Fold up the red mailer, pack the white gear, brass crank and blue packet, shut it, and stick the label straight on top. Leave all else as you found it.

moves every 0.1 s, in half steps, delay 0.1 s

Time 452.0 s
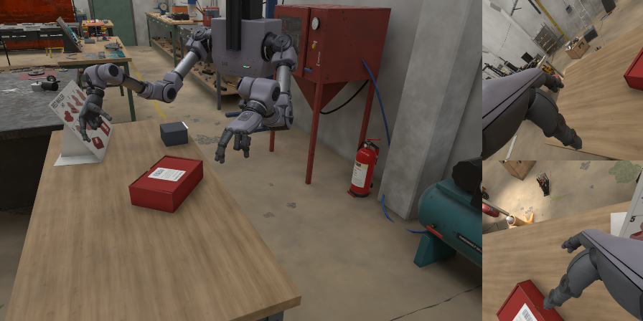C527 R369615541559554440424563482096t515488623i526606624m505607625r489540566l473538559e414604630 L498609472491596475564525573096t515512623i526395624m505393626r489460566l473463560e541612564

hold
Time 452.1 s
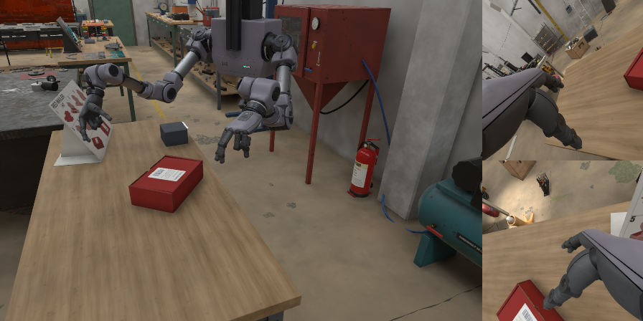C527 R369615541559554440424563482096t515488623i526606624m505607625r489540566l473538559e414604630 L498609472491596475564525573096t515512623i526395624m505393626r489460566l473463560e541612563

hold
hold
hold
hold
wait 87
done
